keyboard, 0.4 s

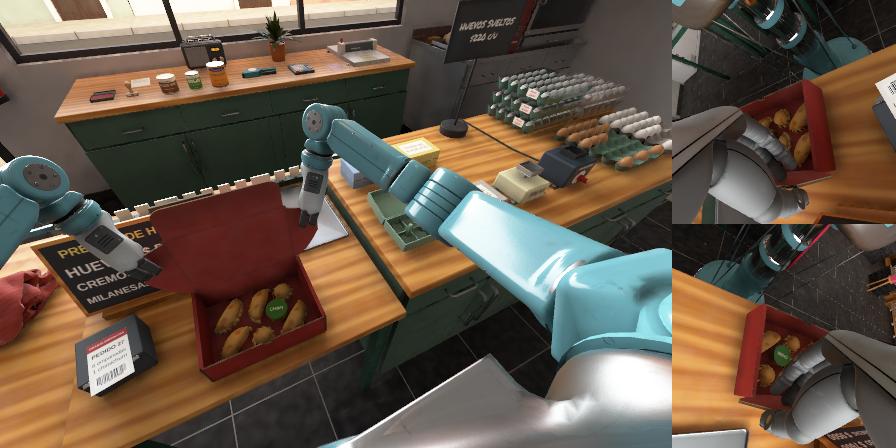R -59 459 478, -15 93 34, -22 30 -93, 17, tips 15 30 125, 21 62 126, 4 62 126. L -395 459 324, -15 93 34, -85 -30 44, 21, tips 15 -28 124, 21 -65 125, 4 -62 125. Base. Head -26 46. Camera 687, 0 72 70, 100 0 0

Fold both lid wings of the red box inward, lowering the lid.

R> d3 s8 k2 e8 j3 x5 thumb -1 -2 0 index 0 -7 0 middle 0 2 0 L> d4 f1 s7 i1 q8 l3 x4 thumb 0 2 0 index 0 5 0
